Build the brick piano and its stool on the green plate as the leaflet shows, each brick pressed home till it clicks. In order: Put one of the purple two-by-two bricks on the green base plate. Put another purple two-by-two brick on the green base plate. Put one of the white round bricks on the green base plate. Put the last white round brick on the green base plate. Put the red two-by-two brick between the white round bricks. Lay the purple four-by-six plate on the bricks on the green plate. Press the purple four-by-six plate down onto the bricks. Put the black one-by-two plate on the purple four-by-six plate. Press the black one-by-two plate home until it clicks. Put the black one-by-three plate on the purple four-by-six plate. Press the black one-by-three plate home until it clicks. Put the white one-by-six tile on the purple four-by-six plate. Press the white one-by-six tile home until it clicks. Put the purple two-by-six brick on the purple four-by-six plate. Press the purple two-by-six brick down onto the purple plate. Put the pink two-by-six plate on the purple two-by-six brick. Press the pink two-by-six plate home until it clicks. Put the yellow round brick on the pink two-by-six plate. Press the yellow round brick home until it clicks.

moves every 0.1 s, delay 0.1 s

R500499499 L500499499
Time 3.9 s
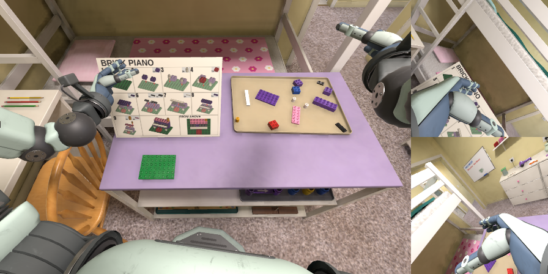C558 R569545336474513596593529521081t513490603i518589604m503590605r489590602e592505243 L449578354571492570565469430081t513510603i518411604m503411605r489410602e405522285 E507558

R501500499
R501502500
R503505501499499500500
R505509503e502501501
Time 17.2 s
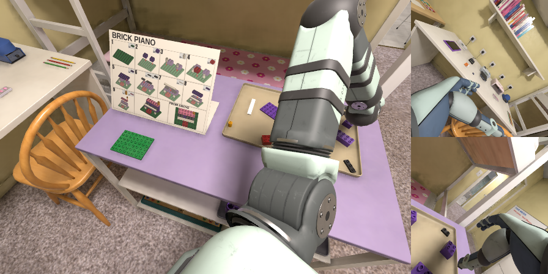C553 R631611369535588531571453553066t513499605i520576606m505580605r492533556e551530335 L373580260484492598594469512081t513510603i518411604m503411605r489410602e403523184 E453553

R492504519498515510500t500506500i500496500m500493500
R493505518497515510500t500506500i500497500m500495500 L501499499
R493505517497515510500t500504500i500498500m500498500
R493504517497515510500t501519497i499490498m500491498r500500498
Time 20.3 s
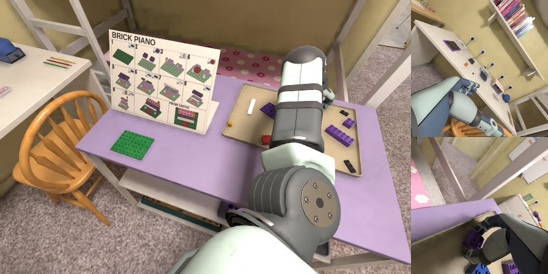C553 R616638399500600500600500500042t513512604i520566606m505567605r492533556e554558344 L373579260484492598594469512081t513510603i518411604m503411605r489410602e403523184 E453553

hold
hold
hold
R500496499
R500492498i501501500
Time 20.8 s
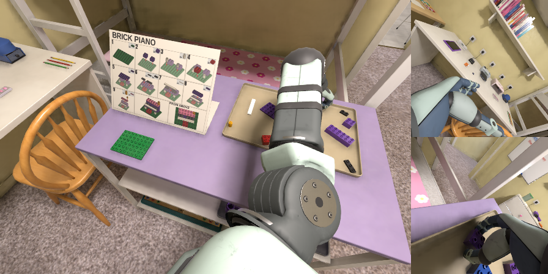C553 R616638399500600500600500500041t513512604i520566605m505566605r492533556e554558344 L373579260484492598594469512081t513510603i518411604m503411605r489410602e403523184 E453553

hold
R501496498
hold
R500498499i499500500
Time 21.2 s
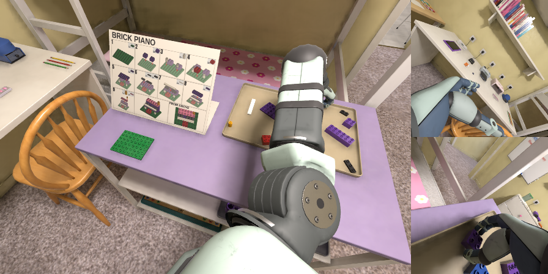C553 R617636399500600500600500500042t513512604i520567605m505566605r492533556e554557344 L373579260484492598594469512081t513510603i518411604m503411605r489410602e403523184 E453553

Rt500502500i499498500m500498500
Rt500505500i500495500m500495500
Ri500495500m500495500
Rt500505500i500495500m500495500
Rt500504500i500494500m500495500
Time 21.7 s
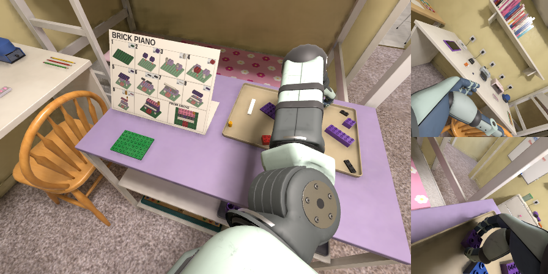C553 R616636399500600500600500500032t513517604i520562605m505561605r492533556e554557344 L373579260484492598594469512081t513510603i518411604m503411605r489410602e403523184 E453553

Rt500504500i500494500m500495500
Rt500499500i500497500m500497500
Rt501508499i499497499m500497499r500500499
Rt501518496i499493498m500494498r500500497
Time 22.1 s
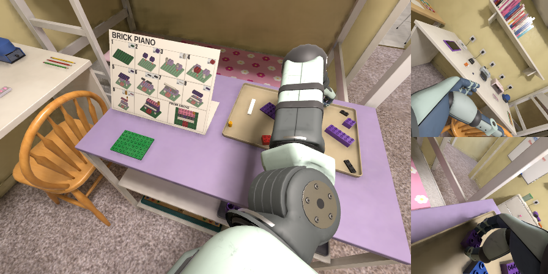C553 R616636399500600500600500500030t513516605i520558606m505558606r492533556e554557344 L373579260484492598594469512081t513510603i518411604m503411605r489410602e403523184 E453553

Rt502525493i499490497m500491496
Rt502523493
Rt502523493i499487497m499488496r500500498
Rr500500498
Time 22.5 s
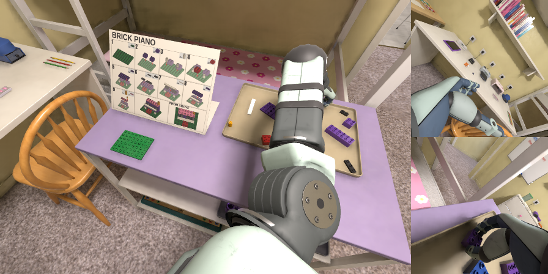C553 R616636399500600500600500500026t513519605i520558606m505558605r492534552e554557344 L373579260484492598594469512081t513510603i518411604m503411605r489410602e403523184 E453553

Rr500500498
hold
Rr500500498
R500496499
R500492499
R499485499501500499500t502524492r500501498
